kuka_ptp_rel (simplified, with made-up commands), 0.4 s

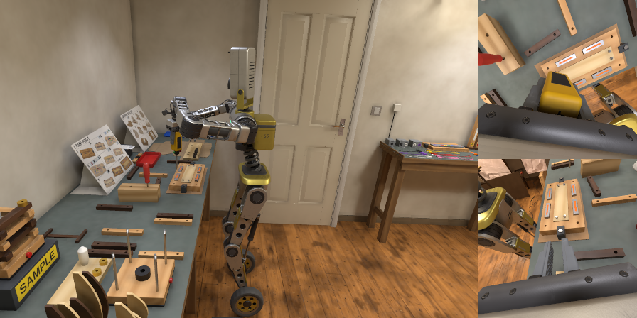R joints 39 87 -55 96 -35 79 -101, 340 -325 157, -7 83 -55, 100 9 0, 17. L joints 102 33 -83 110 99 -92 35, 402 70 269, 12 -10 -99, -68 -73 -1, 42. Torso joints 464. Base. Camera 228 1566 742, -10 -93 -35, -99 9 5

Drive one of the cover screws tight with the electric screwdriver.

R: PTP_REL {A1 -0.05, A2 -0.02, A3 -0.04, A4 -0.04, A5 0.00, A6 -0.04, A7 -0.09}
L: PTP_REL {A1 -2.64, A2 2.10, A3 -2.22, A4 7.56, A5 -2.74, A6 3.33, A7 0.01}
L: GRIP(30.8)
